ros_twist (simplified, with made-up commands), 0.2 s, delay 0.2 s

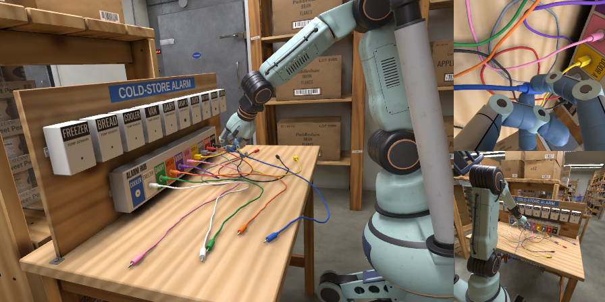R 459 -4 114, 49 -31 -81, 69 -43 58, 18, tips 0 27 101, 11 3 142, -11 3 142. Base. Camera 103 909 371, 37 -89 -26, -93 -36 -8

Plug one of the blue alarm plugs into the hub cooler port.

twist: {linear: {x: 0.070, y: 0.220, z: -0.001}, angular: {x: 0.03, y: 0.00, z: 0.46}}
gripper: {position: 0.003}
thumb: {thumb_x: 0.000, thumb_y: 0.000, thumb_z: 0.000}
index: {index_x: 0.000, index_y: 0.000, index_z: 0.000}
middle: {middle_x: 0.000, middle_y: 0.000, middle_z: 0.000}
cmd_vel: {linear: {x: 0.000, y: 0.000}, angular: {z: 0.00}}
